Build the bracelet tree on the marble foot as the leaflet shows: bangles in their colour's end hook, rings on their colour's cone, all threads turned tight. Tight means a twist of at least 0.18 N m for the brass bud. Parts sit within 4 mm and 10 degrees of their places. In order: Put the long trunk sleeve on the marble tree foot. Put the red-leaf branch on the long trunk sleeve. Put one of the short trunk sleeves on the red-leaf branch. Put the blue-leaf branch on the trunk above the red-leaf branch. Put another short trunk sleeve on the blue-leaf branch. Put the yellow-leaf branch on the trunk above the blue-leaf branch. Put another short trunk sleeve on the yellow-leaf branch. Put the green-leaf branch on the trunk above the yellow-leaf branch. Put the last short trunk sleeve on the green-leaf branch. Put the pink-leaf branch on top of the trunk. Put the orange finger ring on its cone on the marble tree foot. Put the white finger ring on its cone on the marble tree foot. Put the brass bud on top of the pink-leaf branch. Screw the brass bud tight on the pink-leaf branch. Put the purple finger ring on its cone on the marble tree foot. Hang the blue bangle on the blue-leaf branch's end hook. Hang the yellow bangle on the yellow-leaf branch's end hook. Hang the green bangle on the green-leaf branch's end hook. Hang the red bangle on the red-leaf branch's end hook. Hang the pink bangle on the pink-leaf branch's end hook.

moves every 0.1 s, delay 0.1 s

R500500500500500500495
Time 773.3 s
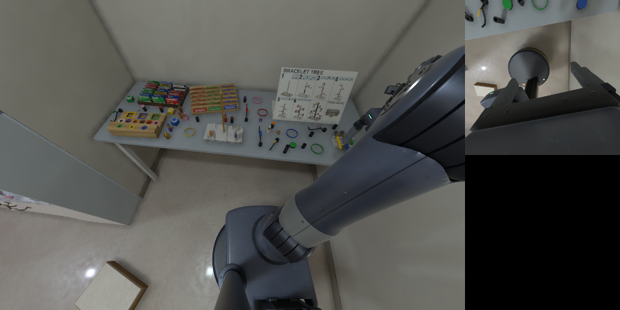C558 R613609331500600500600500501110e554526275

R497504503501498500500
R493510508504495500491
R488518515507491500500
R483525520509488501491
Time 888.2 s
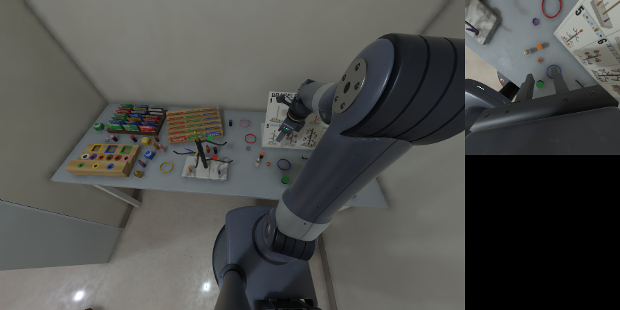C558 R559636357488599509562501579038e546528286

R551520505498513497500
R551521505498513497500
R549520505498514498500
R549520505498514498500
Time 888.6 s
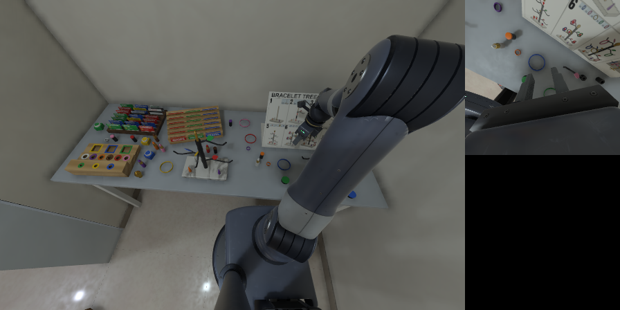C558 R581645359493599508577501564038e556532296

R551521505498514498500
R550520505498513498500
R549519505498513498500
R550520505498514498500
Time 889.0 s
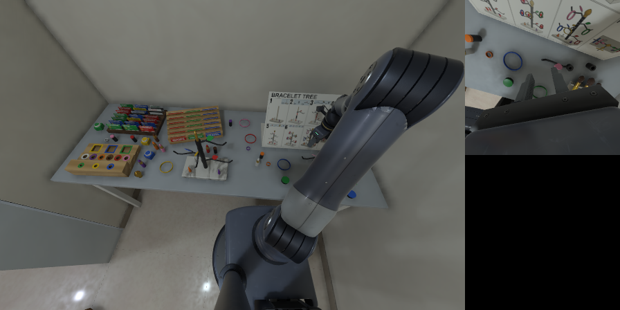C558 R603654361496600505588501547038e569541304

R549520504498513498503
R548520504498513498500
R549520504498514498500
R547519504498513499500
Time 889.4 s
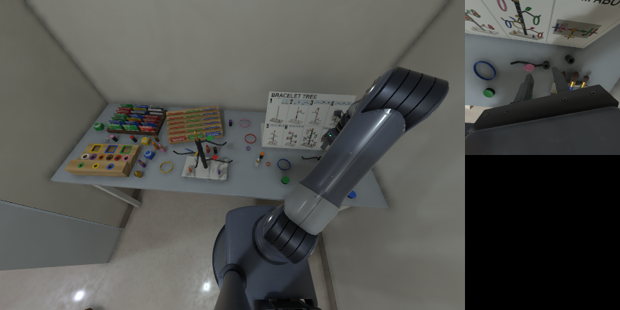C558 R625663363499600502596501527041e582552311

R542516503498511499500
R532512502499509499500
R519507502500506499500
R508503501
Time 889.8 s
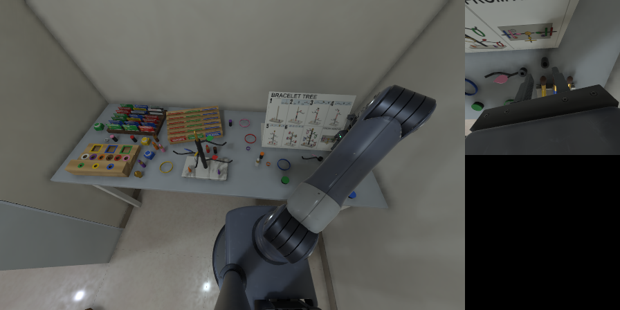C558 R639669364499600500599501514041e591562314

hold
R500499499
hold
hold
hold
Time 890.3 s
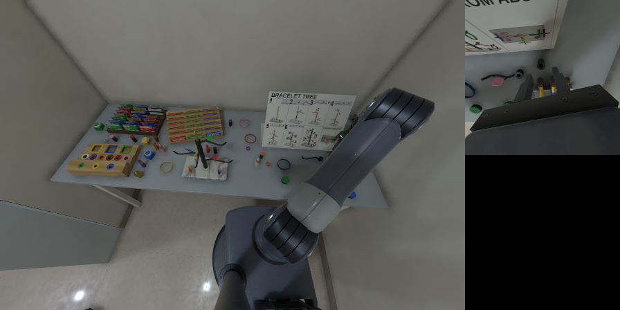C558 R640669364500600500599500514041e591562314

hold
hold
R498499499
R497499499
R498499500
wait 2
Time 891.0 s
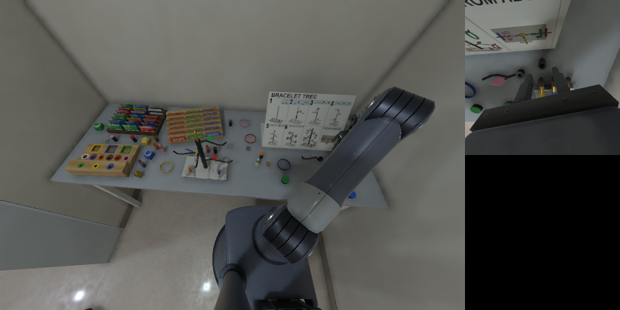C558 R639669364500600500599500514041e591562314

R499508500
R498517500
R498521500
R499521500
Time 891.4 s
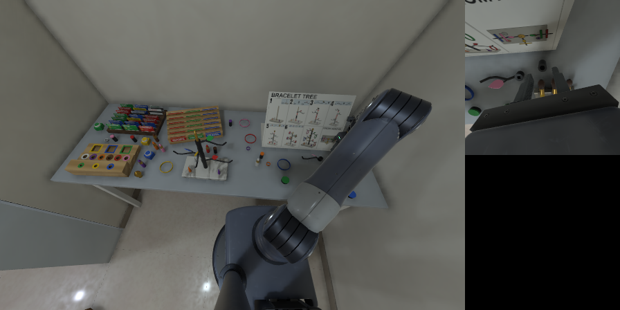C558 R639674364500600500599500514041e592565316

R500520500
R499518499
R499510499
hold
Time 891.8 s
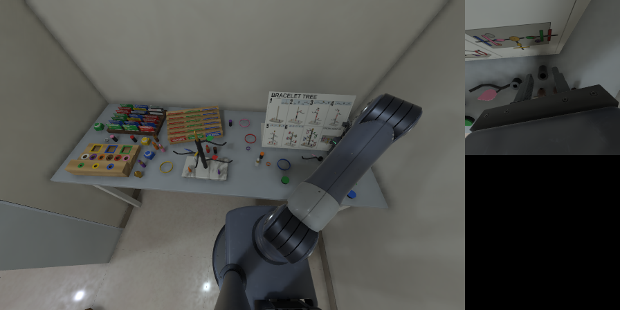C558 R639682364500600500599500514041e594569317

hold
R500498500500500500474
hold
hold
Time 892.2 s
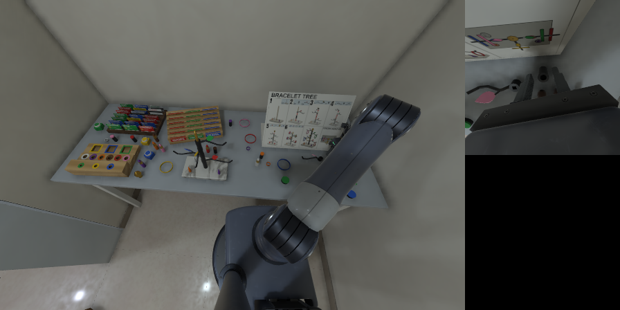C558 R639682364500600500599500514041e594569318

hold
hold
hold
hold
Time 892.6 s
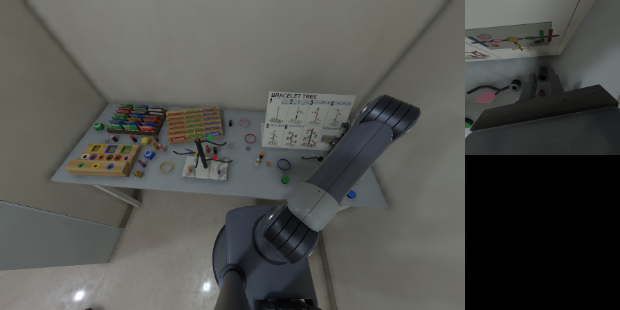C558 R639682364500600500599500514021e594569318

hold
hold
R500500499500500500494
hold
hold
R499500499
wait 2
R499488499
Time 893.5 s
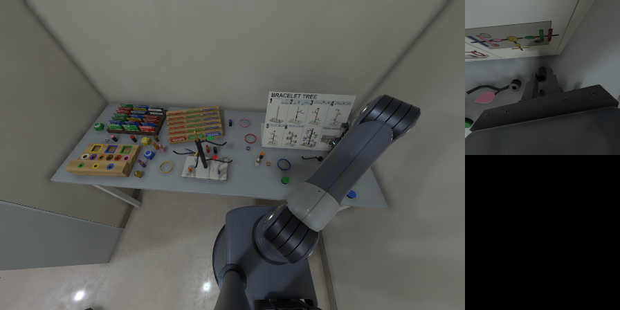C558 R639682364500600500599500514020e594569318

R498474499
R490462499500498499500
R480459498500496500500
R467462496500494500500
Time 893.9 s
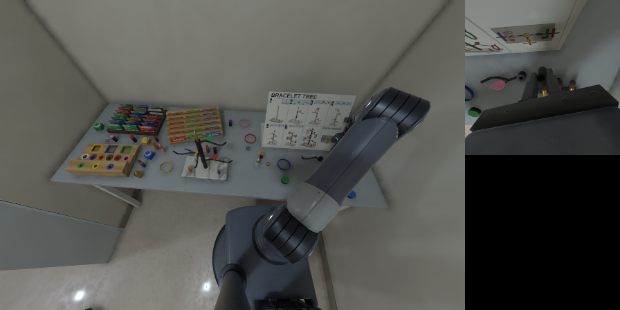C558 R634668364500600500599500517020e588559314

R456469494500492500500
R451473494499491500500
R451474494499491501500
R452474494500491501500
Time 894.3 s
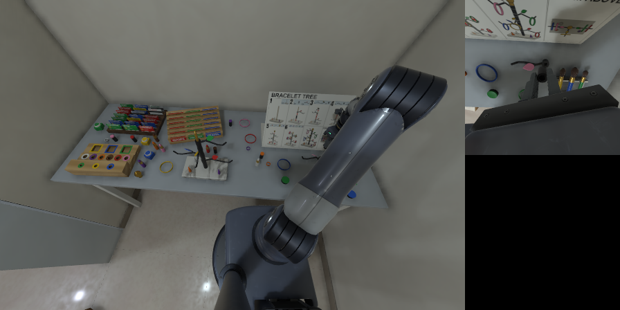C558 R617657362501600500596500528020e577548310

R452474494500490500500
R451473494500490500500
R452474494500491501500
R451474494500491501500
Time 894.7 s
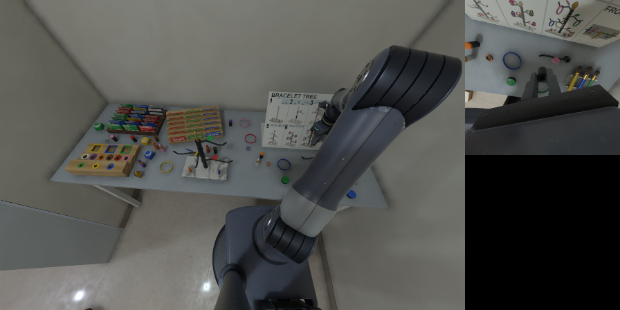C558 R593644359501600500590499543020e560535300

R452474495500491501500
R452474495500491501500
R452474495500491500500
R452474494499491500500
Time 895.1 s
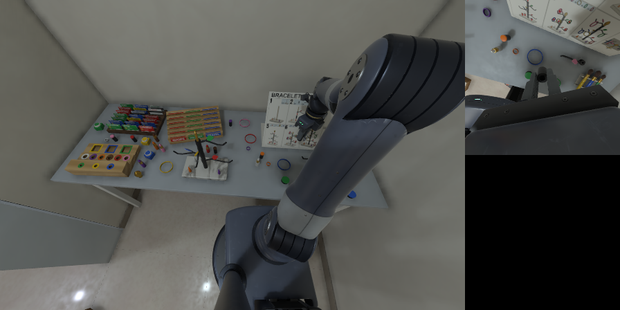C558 R571633357501600500583499555020e548529289

R453475494499491501500
R453475495500491501500
R452474495500491501500
R452473495500491501500
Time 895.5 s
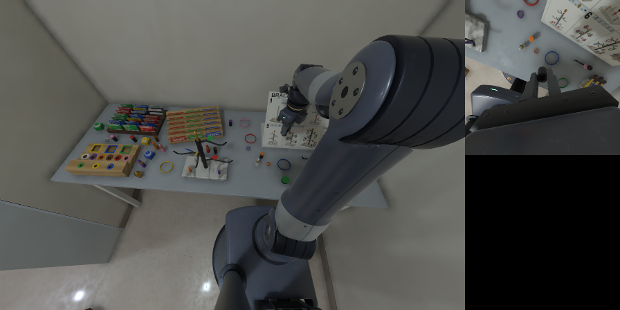C558 R553623355501600500576500565020e542526282

R453474495500491501500
R452474495500491500500
R451474495500490500500
R451475495500490501500
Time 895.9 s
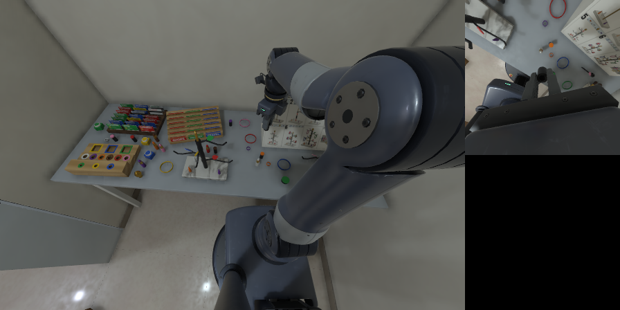C558 R529610353501600500565499576020e537524273

R451477495500491501500
R451481495500491501500
R449485495500491501500
R447489495500490501500
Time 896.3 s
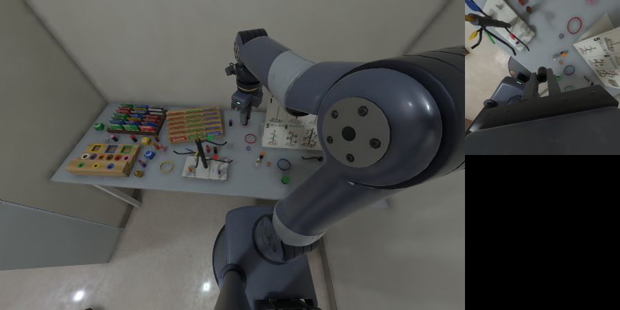C558 R507601350500600500553499585020e535524272

R446493495499490501500
R446497495500491501500
R445500495500491500500
R448502494500491500500
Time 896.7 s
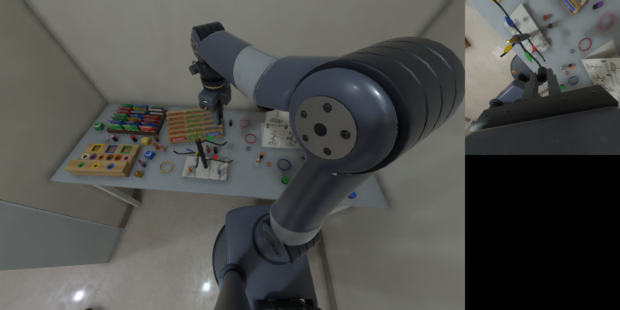C558 R483600348501600500540500592020e528526278

R450503495500491501500
R460503496500493501500
R471502497500495501500
R486500498
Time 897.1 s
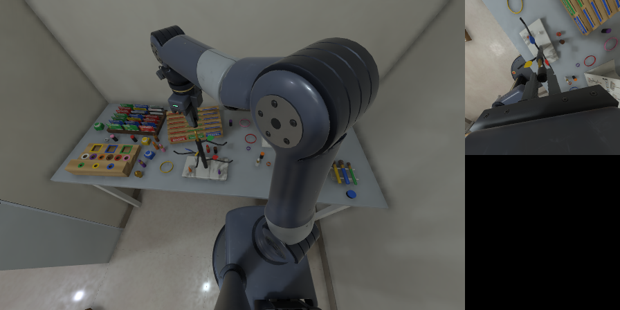C558 R464601346501600500530500595020e520529283

R497499499
R501499499
hold
hold
R501500500
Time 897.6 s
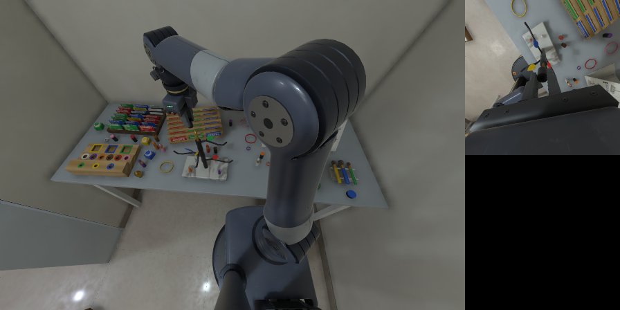C558 R463601346500600500530500596020e519529284

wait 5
R503499499
hold
hold
hold
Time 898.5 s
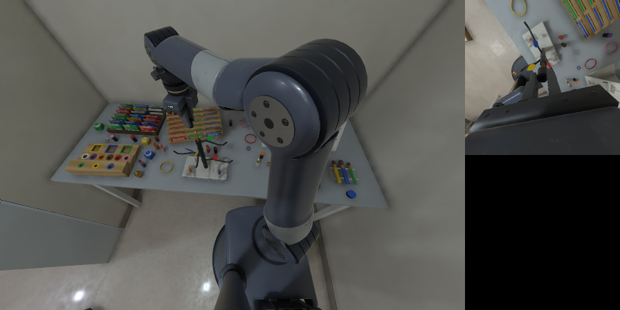C558 R464601346500600500530500596020e519529284

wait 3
R507504498
R511508496499499500500
R509511497
R504513499
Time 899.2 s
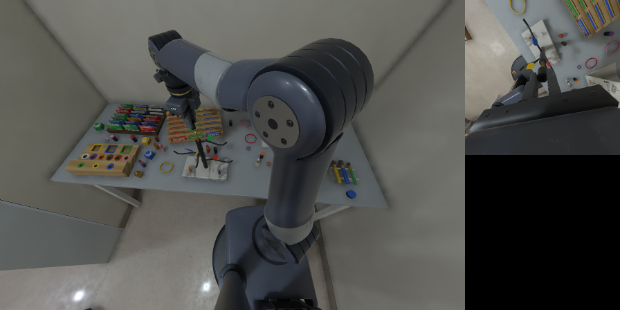C558 R466604345500600499529501596020e520528283

R501514500
R501513499
R501514499
R502515499
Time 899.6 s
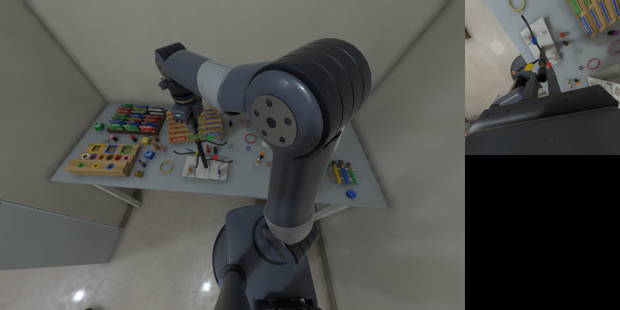C558 R466610345500600499529501596020e520529284

R501517500
R501519500
R501517500
R501512499
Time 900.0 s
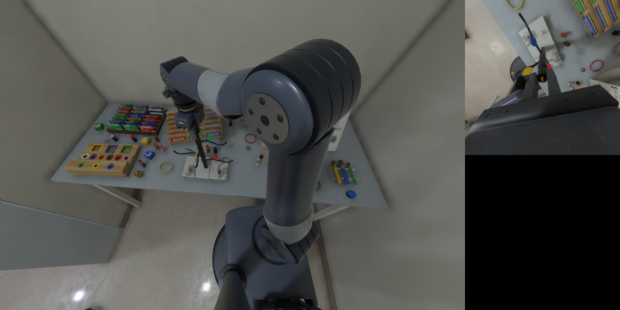C558 R466618345500600499529501596020e518530286

R501506499
hold
hold
hold
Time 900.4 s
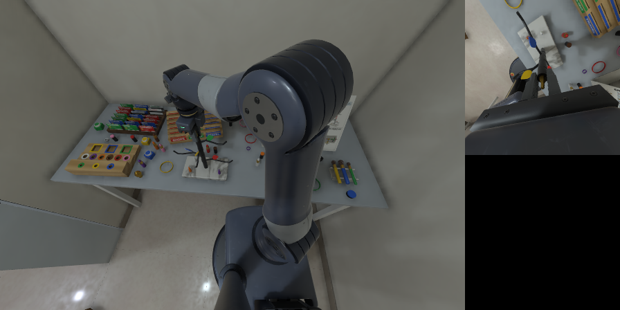C558 R466620345500600499529501596020e518530286

R501499500500500500513
hold
hold
hold
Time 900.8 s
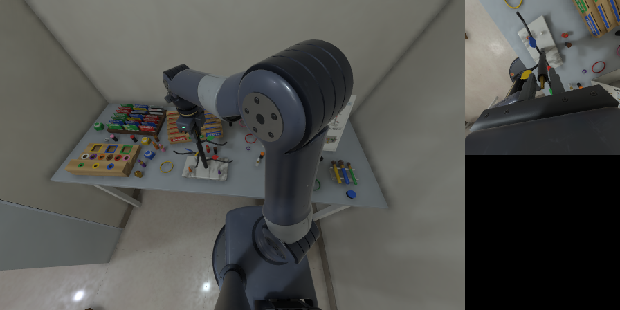C558 R466620345500600499529501596033e518530286

R502493499
R502483500
R505472500
R512466501501500501500
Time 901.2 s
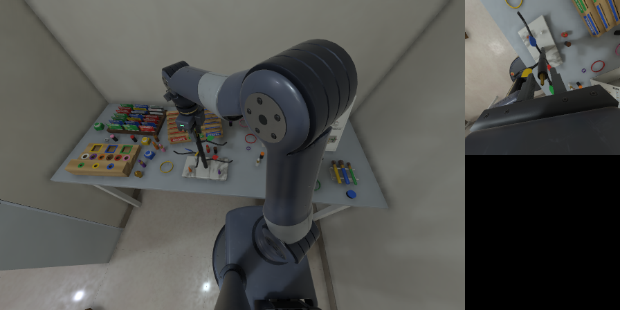C558 R467617345500600499529501596033e518529285

R525474502501500503500
R540492503501499504500
R549506504501499505500
R552511504502499505500
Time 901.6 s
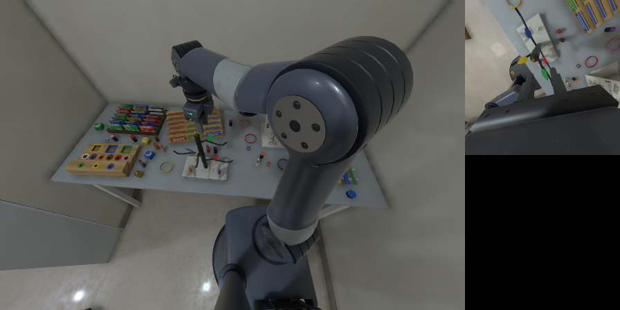C558 R477607346496600501528501596033e526526279

R550511505502499505500
R550512504502499505500
R550514504501499505500
R550516504501499505500
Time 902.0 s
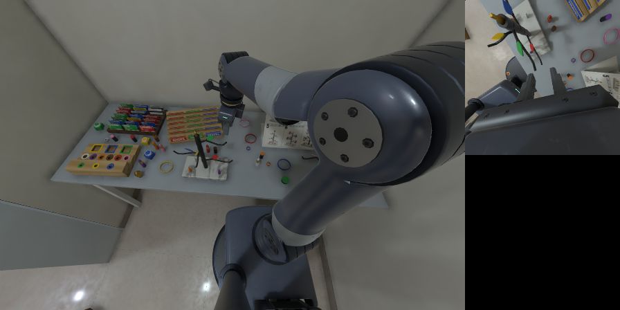C558 R501613348487599503527500596033e536524272

R549517505502499505500
R547518504502499505500
R547519504501500505500
R547520504501500505500
